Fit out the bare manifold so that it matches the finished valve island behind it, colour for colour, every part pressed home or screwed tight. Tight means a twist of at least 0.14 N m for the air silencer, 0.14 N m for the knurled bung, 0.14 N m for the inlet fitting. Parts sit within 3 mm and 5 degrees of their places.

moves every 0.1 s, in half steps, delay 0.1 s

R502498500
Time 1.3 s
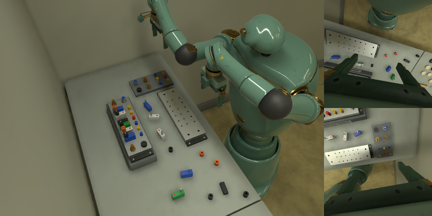C549 R485702537499600501455499589110e515677478 L540710450502600501539501408110e575652384

hold
R501500504502502500500 L502498500
R500500508502504502500
R501498513503508503500
R502496519505510505500
R501496525509514506500
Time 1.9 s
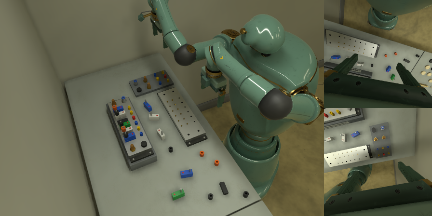C549 R485702539498600503458496591110e514678478 L540710450502600501539501408110e575652384

R502494529510516508500e488516508
R503492533512518509500e488514510
R504490540514522511500e485518511 L502500500
R503488544515524514500e481526514
R504484546519526514500e480530516
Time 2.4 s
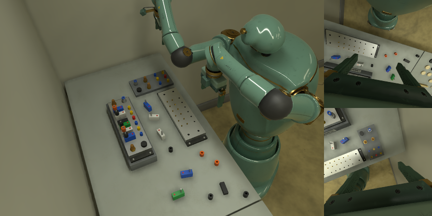C549 R485700549489598516477482596110e509683481 L540710450502600501539501408110e575652384

R508480549523528517500e477538520
R509474551526530520500e479536520
R511468552528530521500e479538522
R511462552532530523500e478544526
R514454550535530528500e478552528
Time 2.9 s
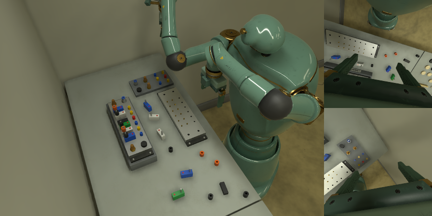C549 R487693561481590539505461592110e505691485 L540710450502600501539501408110e575652384

R515446544540530531500e479556532
R514436538544528532500e481558533
R512428527548526535500e484560535
R511420517551522538500e488562538
R512414503555516541500e489568543
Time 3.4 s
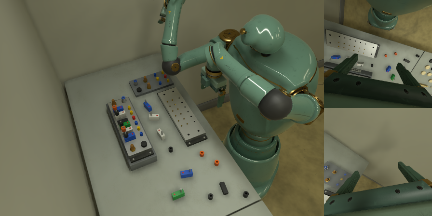C549 R491677571473561575541437566110e500704493 L540710450502600501539501408110e575652384

R510408484561510540500e491572549
R504406462568504537500e496576554
R501406441576498527500e500580566
R501412422592496502500
R502428416607510462500e511586609
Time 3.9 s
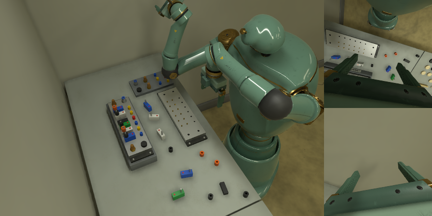C549 R492650559466490594563424515110e498727511 L540710450502600501539501408110e575652384

R503450429606534429500e515572616
R505468450592556418500e518550606
R507478467577568419500e518534594
R508482473566576422500e518522586
R508484475559584427500e519512580
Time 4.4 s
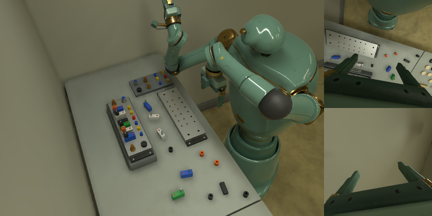C549 R493642546478442579498420440110e502738532 L540710450502600502539501408110e575652384

R508486473554590430500e520506578
R504488470551594433500e522502577
R501490466551598437500e524498575
R499494459552602442500e526494575
R496498452550606448500e527490573
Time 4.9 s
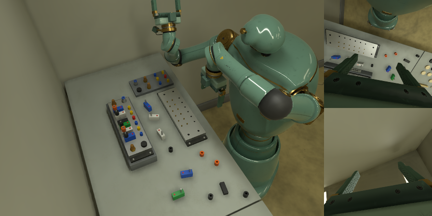C549 R493640537493415552408485464110e508740556 L540710450502600502539501408110e575652384

R491502447551610456500e527484572
R488508442551614462500e530478570
R485516439552616468500e530472568
R481522438552618477500e529466566
R479528436554620485500e529462562
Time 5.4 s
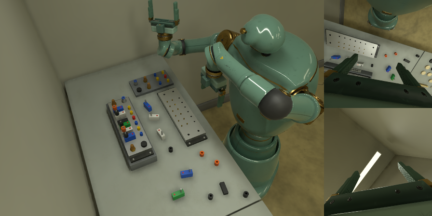C549 R491642524497401516417512554110e514736570 L540710450502600502539501408110e575652384

R475536435556618496500e528458557
R473544435558616505500e527454553
R471554436561614513500e526448549
R469562436565612522500e525442544
R464576433573610530500e524436542
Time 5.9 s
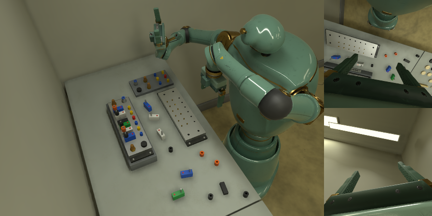C549 R484656504490407464519463591110e523722587 L540710450502600501539501408110e575652384

R448598427588604538500e521432535
R430618425598584530500e516434528
R422610438583540494500e505450513
R424586453554504450500e496474501
R437560462525484422500e489494494
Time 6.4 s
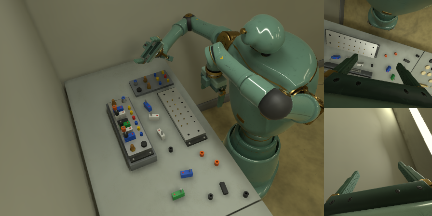C549 R468681487469446422561425527110e525710592 L540710450502600501539501408110e575652384

R454544465507478411500e484504488
R467534466498478407500e481506486
R479530467493480408500e479504483
R487528466493482410500e478504481
R493526466495486413500e476500480
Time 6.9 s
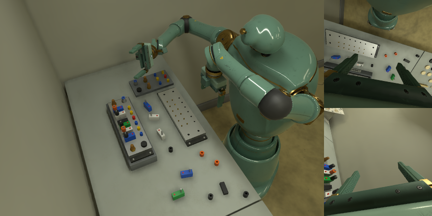C549 R458692479456481412486405528110e521711588 L540710450502600501539501408110e575652384

R499526467496490415500e474496478
R504526470500494418500e475498476
R510524472501496420500e475494476
R516520475505498423500e475490476
R519520480506502428500e476484478
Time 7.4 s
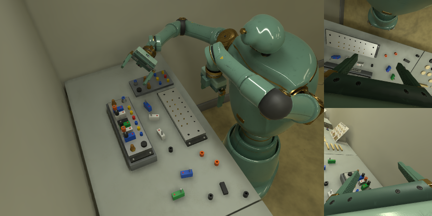C549 R458699470460515409419447526110e513710581 L540710450502600501539501408110e575652384

R522518482509506432500e478482479
R523516489510510435500e478480477
R524514493512512437500e480478479
R525514497514514444500
R525512499515516448500
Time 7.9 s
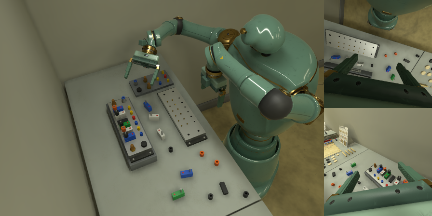C549 R463704467470544416405497532110e508705576 L540710450502600501539500408110e575652384

R523512505517520452500
R522512513520522455500
R520516521523522460500e490472488
R516522528527524463500e492468488
R515530536530526468500e495472493
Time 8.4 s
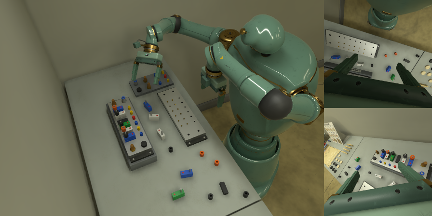C549 R468709471476569432418524552110e505698572 L540710450502600501539501408110e575652384

R512536546533526470500
R508542555534522475500
R505544561533520479500
R506548565535518481500
R506548565534514483500
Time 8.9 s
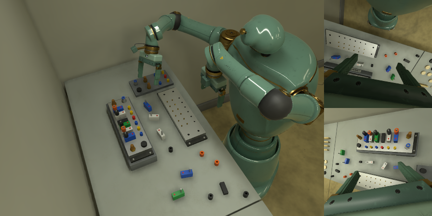C549 R470719484482588456435522573110e505695572 L540710450502600501539501408110e575652384

R506548567532510485500
R506546565530508486500
R507540563529506488500e507490508
R508536557527504490500
R509530551523502491500
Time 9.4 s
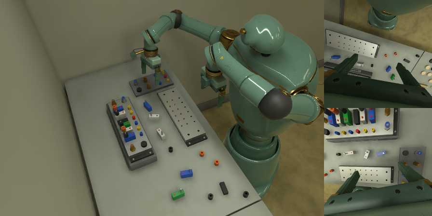C549 R471732502491599486444507582110e507693574 L540710450502600501539501408110e575652384

R508528547519502490500
R506522540516502491500
R505516532514502493500
R505510522511500496500
R505508515507500497500
